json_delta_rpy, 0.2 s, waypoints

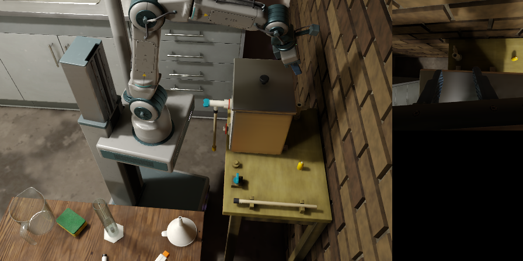R 536 144 1211, 40 28 -88, 27 -95 -17, 46. Base. Camera 453 -790 2021, -16 58 -80, 97 25 -2

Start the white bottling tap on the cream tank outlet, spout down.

{"arm": {"position": {"x": 7.0, "y": 5.4, "z": -4.5}, "rotation": {"roll": 0.5, "pitch": 0.9, "yaw": 0.0}}, "base": {"forward": 0.1, "left": 0.0, "turn_left": 0.0}}
